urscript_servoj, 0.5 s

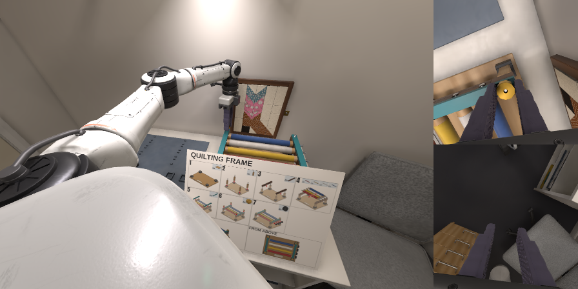R joints 134 78 -101 118 -65 113 -97, 320 -361 324, 0 0 -100, 61 79 1, 34. L joints 95 48 -96 46 95 -90 -68, 570 487 158, 0 0 -100, 92 40 0, 28. Torso joints 395. Base. Head 49 40. Camera 126 64 553, 50 58 -64, 75 -66 0
servoj([2.3369, 1.3581, -1.7575, 2.0656, -1.1427, 1.9760, -1.6977]) # right
rq_move(187) # right
servoj([1.6528, 0.8349, -1.6832, 0.8021, 1.6500, -1.5753, -1.1923]) # left
rq_move(200) # left
set_torso([0.395])
set_base([0.000, 0.000, 0.0000])
set_head([0.8509, 0.6996])

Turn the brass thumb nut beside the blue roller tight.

servoj([2.3380, 1.3569, -1.7566, 2.0635, -1.1411, 1.9782, -1.6976]) # right
servoj([1.6660, 0.8348, -1.7086, 0.8042, 1.6638, -1.5707, -1.7911]) # left
rq_move(255) # left
set_torso([0.393])
set_base([0.000, 0.000, 0.0003])
